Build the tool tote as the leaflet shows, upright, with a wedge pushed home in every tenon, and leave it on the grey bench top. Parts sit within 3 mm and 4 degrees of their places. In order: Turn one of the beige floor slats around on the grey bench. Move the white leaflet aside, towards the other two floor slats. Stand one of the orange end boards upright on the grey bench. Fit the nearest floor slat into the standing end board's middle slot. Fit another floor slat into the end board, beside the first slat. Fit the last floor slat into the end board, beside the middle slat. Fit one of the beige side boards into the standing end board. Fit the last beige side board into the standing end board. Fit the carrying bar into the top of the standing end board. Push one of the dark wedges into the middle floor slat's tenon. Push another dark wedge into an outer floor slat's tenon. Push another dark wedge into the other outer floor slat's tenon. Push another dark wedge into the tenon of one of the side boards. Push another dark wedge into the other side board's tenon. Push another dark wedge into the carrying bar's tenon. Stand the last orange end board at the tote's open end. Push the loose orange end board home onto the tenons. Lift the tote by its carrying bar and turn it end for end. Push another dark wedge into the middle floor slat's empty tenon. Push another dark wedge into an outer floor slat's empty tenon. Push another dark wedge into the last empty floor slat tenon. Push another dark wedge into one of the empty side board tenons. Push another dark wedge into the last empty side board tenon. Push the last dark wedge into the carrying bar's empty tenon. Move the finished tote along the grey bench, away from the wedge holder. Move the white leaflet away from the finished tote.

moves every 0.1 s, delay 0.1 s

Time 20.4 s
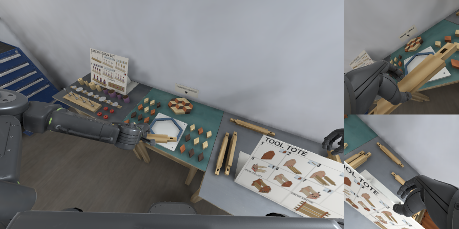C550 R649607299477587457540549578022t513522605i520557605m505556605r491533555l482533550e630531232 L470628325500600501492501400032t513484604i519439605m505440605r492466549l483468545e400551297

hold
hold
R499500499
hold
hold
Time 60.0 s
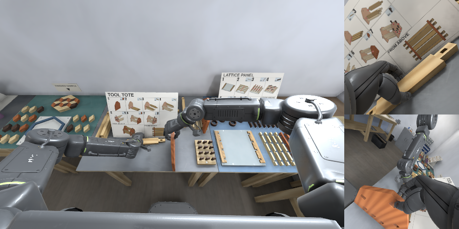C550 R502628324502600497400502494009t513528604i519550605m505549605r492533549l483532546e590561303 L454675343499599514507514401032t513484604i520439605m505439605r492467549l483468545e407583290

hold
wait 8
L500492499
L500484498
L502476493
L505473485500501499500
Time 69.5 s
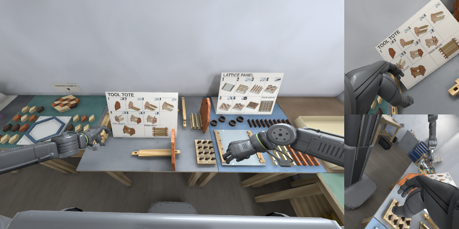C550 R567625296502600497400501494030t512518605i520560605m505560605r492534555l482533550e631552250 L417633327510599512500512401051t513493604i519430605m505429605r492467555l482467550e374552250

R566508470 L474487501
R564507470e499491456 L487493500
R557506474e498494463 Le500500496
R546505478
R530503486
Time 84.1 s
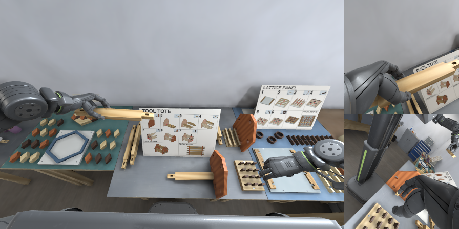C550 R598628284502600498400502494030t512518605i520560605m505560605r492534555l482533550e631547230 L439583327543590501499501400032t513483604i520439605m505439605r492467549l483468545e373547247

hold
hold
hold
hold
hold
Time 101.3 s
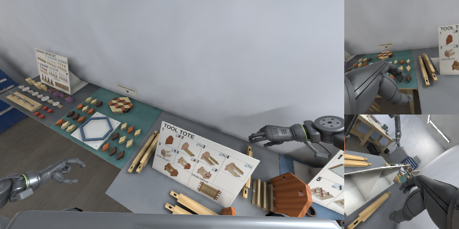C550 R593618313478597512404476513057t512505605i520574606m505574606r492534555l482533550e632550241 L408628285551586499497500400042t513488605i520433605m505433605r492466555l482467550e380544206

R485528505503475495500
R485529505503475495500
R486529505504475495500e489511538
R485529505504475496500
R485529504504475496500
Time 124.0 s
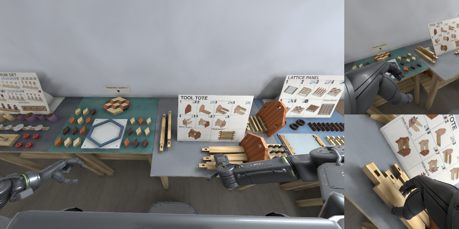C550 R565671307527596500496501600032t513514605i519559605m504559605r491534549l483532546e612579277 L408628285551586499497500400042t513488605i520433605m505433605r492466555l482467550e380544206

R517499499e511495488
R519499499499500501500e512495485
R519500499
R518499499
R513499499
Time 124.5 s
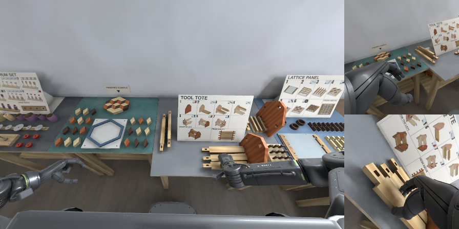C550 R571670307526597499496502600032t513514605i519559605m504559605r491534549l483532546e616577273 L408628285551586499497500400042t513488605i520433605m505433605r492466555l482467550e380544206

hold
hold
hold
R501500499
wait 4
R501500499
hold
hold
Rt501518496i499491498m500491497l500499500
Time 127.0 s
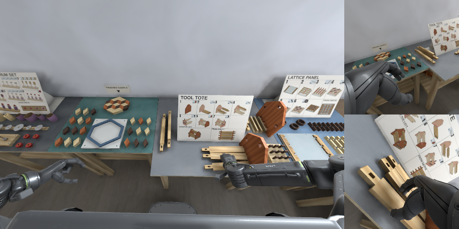C550 R574670307526597499496502600043t513511605i520568605m506567605r491533555l482533550e618576271 L408628285551586499497500400042t513488605i520433605m505433605r492466555l482467550e380544206

Ri501501500
Rr500500501
R501499499
R500492499i500501500
R501483499
R502470501i499499500
R505459503
R512450507
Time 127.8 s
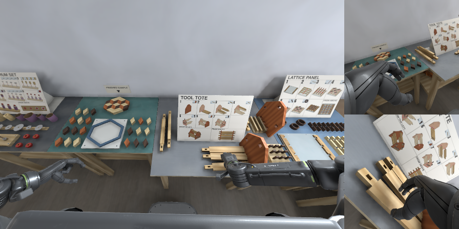C550 R574666307526597499496502600043t513511605i520568605m506567605r491533555l482533550e619573270 L408628285551586499497500400042t513488605i520433605m505433605r492466555l482467550e380544206

R519445511i500499500e520464477
R523442515e520462472
R526441516e517464469
R527441517
R527441517
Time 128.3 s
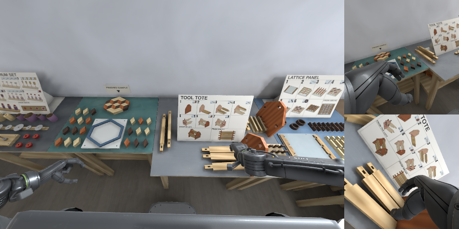C550 R581644312526597499496502600043t513512605i520567605m506567605r491533555l482533550e627560260 L408628285551586499497500400042t513488605i520433605m505433605r492466555l482467550e380544206

R527442518
R527442518
R527442518
R526444517
R523451514
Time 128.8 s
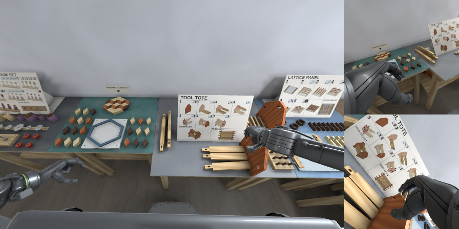C550 R592621319526597499496502600043t513512605i520567605m506567605r491533555l482533550e631550246 L408628285551586499497500400042t513488605i520433605m505433605r492466555l482467550e380544206

R518461511
R511475507
hold
hold
hold
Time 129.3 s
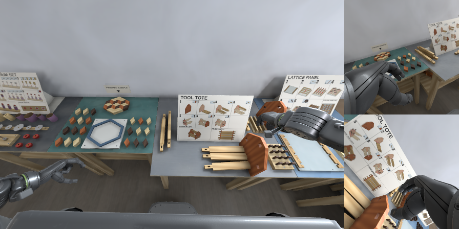C550 R598606324526597499496502600043t513512605i520567605m506567605r491533555l482533550e632548241 L408628285551586499497500400042t513488605i520433605m505433605r492466555l482467550e380544206

hold
B500501500
B500508500
B499521501
B498534501
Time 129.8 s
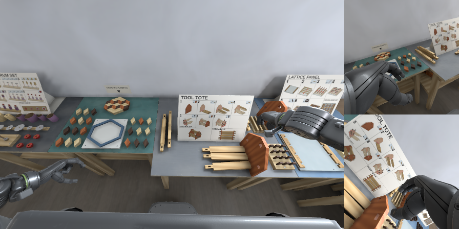C550 R598606324526597499496502600043t513512605i520567605m506567605r491533555l482533550e631548241 L408628285551586499497500400042t513488605i520433605m505433605r492466555l482467550e379544206

B497545501
B497551502
B497552502
R502500499 B497548501
B497539501
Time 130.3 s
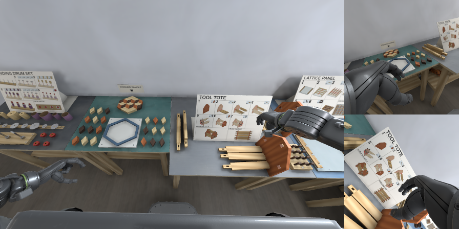C550 R599605324527596499496502600043t513512605i520567605m506567605r491533555l482533550e636548241 L409629285552586499497500400042t513488605i520433605m505433605r492466555l482467550e385544206

B498526501
B499512500
hold
hold
hold
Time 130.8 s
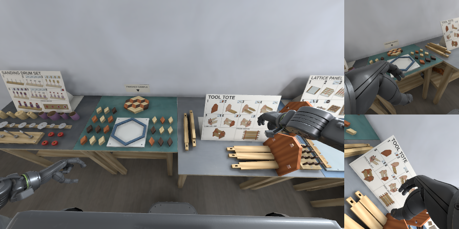C550 R599606324526597499497502600043t513512605i520567605m506567605r491533555l482533550e632548241 L409628285551586499497500400042t513488605i520433605m505433605r492466555l482467550e381544206

hold
hold
hold
hold
hold
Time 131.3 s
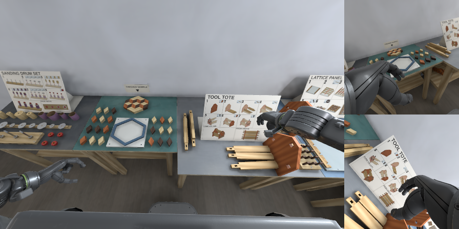C550 R599606324526596499496502600043t513512605i520567605m506567605r491533555l482533550e632548241 L409628285552586499497500400042t513488605i520433605m505433605r492466555l482467550e381544206

hold
hold
hold
hold
R490499505500496499500t500501500i500499500m500499500
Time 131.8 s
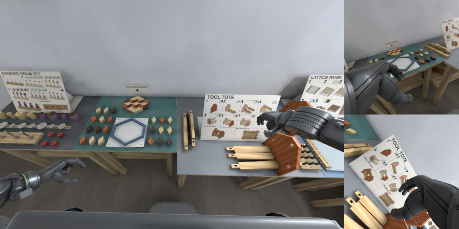C550 R599606324526597499496502600043t513512605i520567605m506567605r491533555l482533550e632548241 L408628285551586499497500400042t513488605i520433605m505433605r492466555l482467550e380544206

R480500513500491498500t500508499i500496500m500496499r500500499l500500499
R467500522501485496500t500502500i500498500m500498500r500501500l501500500
R457500530501481494500t500506499i500497499m500496499l500500499
R450500534502478494500t500498500i500501500m499500500r500500501l500500501
R447500536502476494500i500501500
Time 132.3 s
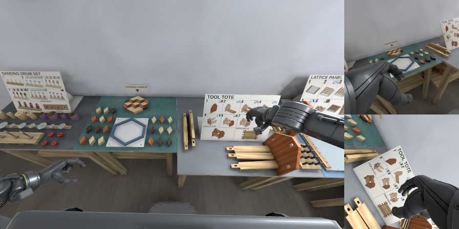C550 R586606333531595505477502597034t513517604i520563605m505563605r492534555l482533550e630549255 L408628285551586499497500400042t513488605i520433605m505433605r492466555l482467550e380544206

R445500536503475494500m500501500
R445500536504475494500e479499553
R446499535504475494500l500500499
R446499535505475494500
R446499535505475495500
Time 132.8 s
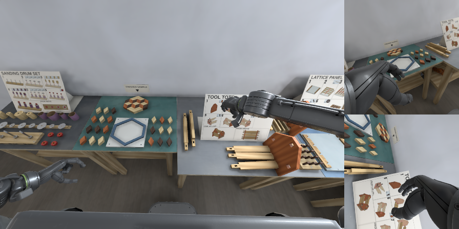C550 R566606347535592519448502586038t513514604i520565605m505564605r492534556l482533550e623549272 L408628285551586499497500400042t513488605i520433605m505433605r492466555l482467550e380544206

R446500535506475495500
R447503535506475496500
R449507535506475496500
R454519531506475497500
R460532527507475497500e471513526
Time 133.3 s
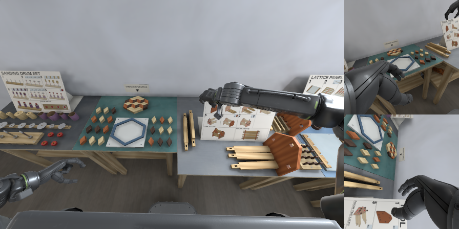C550 R543608363531587538420502560038t513514604i520565605m505564605r492534556l482533550e608550292 L408628284551586499497500400042t513488605i520433605m505433605r492466555l482467550e380544205

R472546518507475497500
R484556510507475498500
R494561504507476498500
R500562500507477499500
R503560498507478499500
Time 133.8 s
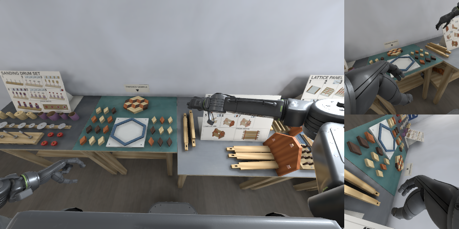C550 R534627369520582553406501533038t513514604i520565605m505564605r492534556l482533550e602557297 L408628284551586499497500400042t513488605i520433605m505433605r492466555l482467550e381544205

R504557497506479500500
R504553497506480500500
R503548497505483500500
R503543497504487500500
R502537497
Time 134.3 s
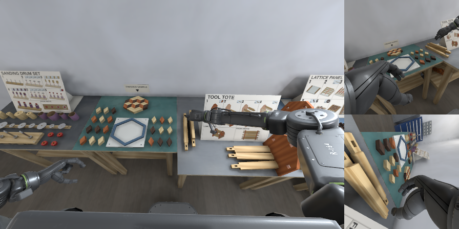C550 R534651369503577563400500505038t513514604i520565605m505564605r492534556l482533550e595569298 L408628284551586499497500400042t513488605i520433605m505433605r492466555l482467550e380544205

R502525498
R501513498501499500500
hold
hold
hold
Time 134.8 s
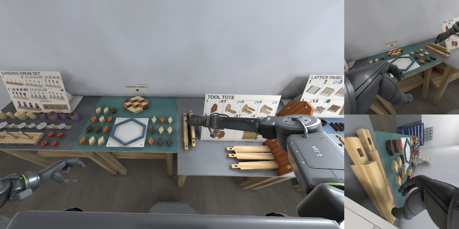C550 R534657369501577564400500502038t513514604i520565605m505564605r492534556l482533550e593574298 L408628284551586499497500400042t513488605i520433605m505433605r492466555l482467550e381544205

hold
R501507499
R501515499
R500521499
R500522499
R500521498
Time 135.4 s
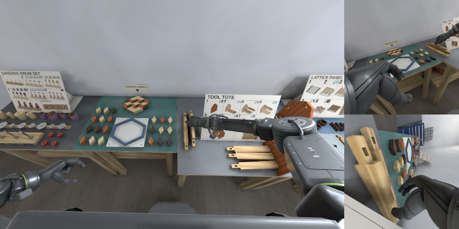C550 R535661369501577564400500502038t513514604i520565605m505564605r492534556l482533550e591577298 L408628284551586499497500400042t513488605i520433605m505433605r492466555l482467550e380544205

R501517498
R501511498
R501506499
hold
hold
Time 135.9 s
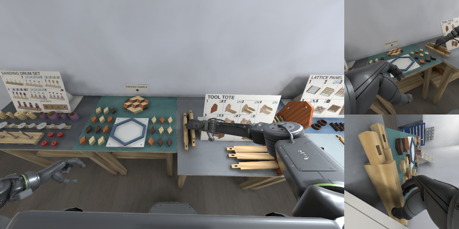C550 R534668368501577564400500502038t513514604i520565605m505564605r492534556l482533550e588581297 L408628284551586499497500400042t513488605i520433605m505433605r492466555l482467550e381544205

hold
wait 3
R501498499
hold
hold
hold
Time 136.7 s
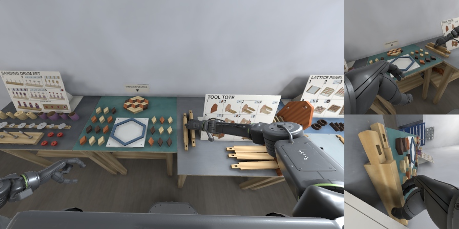C550 R534667368501577564400500502038t513514604i520565605m505564605r492534556l482533550e587581297 L408628284551586499497500400042t513488605i520433605m505433605r492466555l482467550e381544205

Rt500503500i500498500m500498500
Rt500505500i500495500m500496500
hold
Rt500504500i500495500m500496500
Rt500504500i500496500m500496500
Ri500496500m500496500
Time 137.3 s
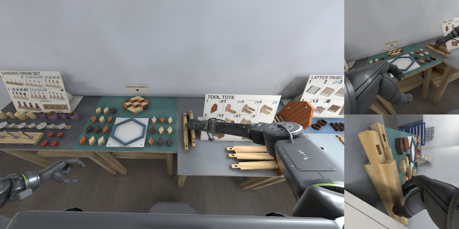C550 R534667369501577564400500502027t513519604i520559605m505559605r492534556l482533550e587581297 L408628284551586499497500400042t513488605i520433605m505433605r492466555l482467550e381544205

Rt500504500i500496500m500496500
Rt500504500i500495500m500496500
Rt500504500i500495500m500496500
Rt500504500i500495500m500496500
Rt500499500i500495500m500496500
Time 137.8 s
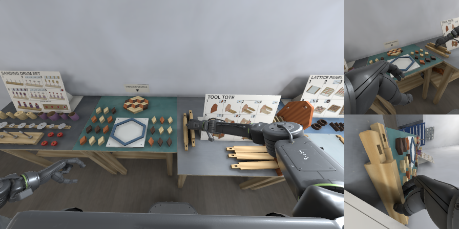C550 R534667369501577564400500502016t513524605i520552605m505553605r492534556l482533550e587581297 L408628284551586499497500400042t513488605i520433605m505433605r492466555l482467550e380544205

Rt500501500i500499500m500500501
Rt501511497i499496499m500497499r500500499
Rt502523492i498492496m499493496r500500497l501500498
Rt503528489i498488495m499489494
Rt503526490i498487495
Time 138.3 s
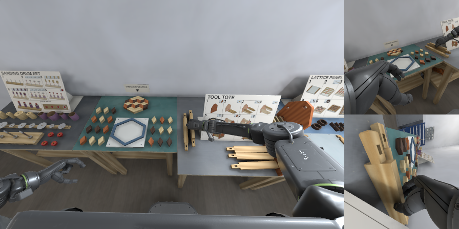C550 R534667369501577564400500502013t513526604i520551605m505552605r492534554l482533549e587581297 L408628284551586499497500400042t513488605i520433605m505433605r492466555l482467550e381544205

R500499499i498486495m500488495r500500498l501500498
Rr500500498
Rr500500498l501500498
hold
Rm499488494r500500498l500500498
Rt502525489l501499500
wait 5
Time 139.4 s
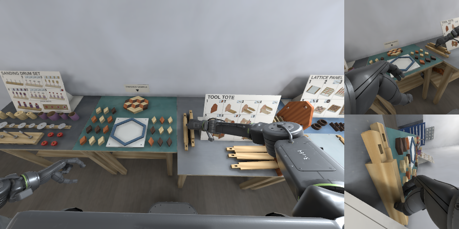C550 R534667369501577564400500502013t513526604i520551605m506552605r492533550l483532546e587581297 L408628284551586499497500400042t513488605i520433605m505433605r492466555l482467550e381544205

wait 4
R501491499
R501480499
R500466499500502500500
R498456498500504500500
R494447499500508501500
R492441499501511501500
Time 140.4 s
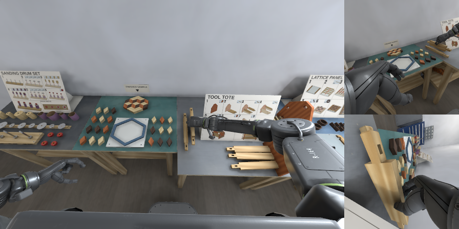C550 R534657368503577564400500505013t513526604i520551605m506552605r492533550l483532546e594574297 L408628284552586499497500400042t513488605i520433605m505433605r492466555l482467550e381544205

R490435499501514500500
R490431499501515500500
R489429499501516500500
R489428500500516500500e506477504
R489428500500517500500e501474508
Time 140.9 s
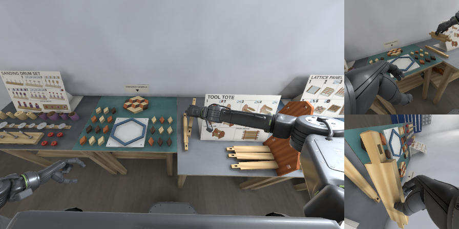C550 R530631369516576563403500524013t513526604i520551605m506552605r492533550l483532546e601568295 L408628284552586499497500400042t513488605i520433605m505433605r492466555l482467550e380544205

R489428500501516500500
R489428499501516500500
R490428498501516500500
R496429493500517500500
R504433487500517500500e498468506
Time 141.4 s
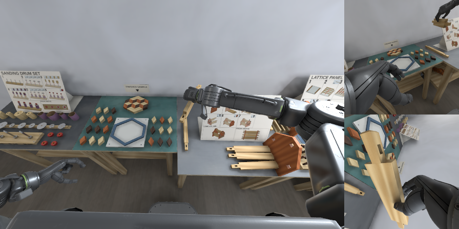C550 R526605369528576559410500544013t513526604i520551605m506552605r492533550l483532546e600559298 L408628284552586499497500400042t513488605i520433605m505433605r492466555l482467550e380544205

R519448476500517499500
R535465466500517499500
R548481461500517499500
R557491461500517500500
R562497465500517500500
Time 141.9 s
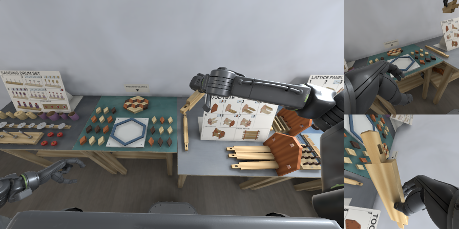C550 R535585359541575551423500563013t513526604i520551605m506552605r492533550l483532546e606550295 L409628284552586498497500400042t513488605i520433605m505433605r492466555l482467550e381544205

R564500469500517499500
R565501472500517499500e534496456
R566501474499517499500
R567503475499517499500
R567507476500517499500
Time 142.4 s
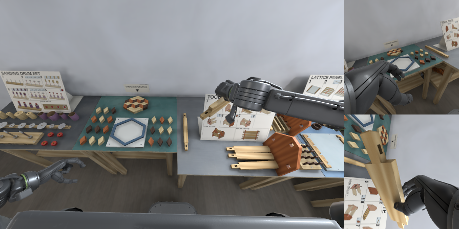C550 R563584346553575539441500581013t513526604i520551605m506552605r492533550l483532546e622549274 L408628285552586499497500400042t513488605i520433605m505433605r492466555l482467550e380544205

R565517479500517499500
R560529482500517500500
R550543487500517499500
R539554491500517499500
R530562495500516499500
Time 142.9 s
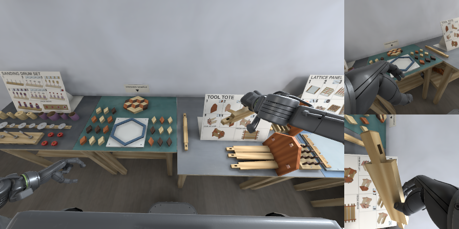C550 R587595339561575526462500592013t513526604i520551605m506552605r492533550l483532546e628552260 L408628285551586499497500400042t513488605i520433605m505433605r492466555l482467550e380544206

R524566497500516499500e494517512
R521568499500516499500
R519568499500516499500
R519568499500516500500
R518567499500516500500
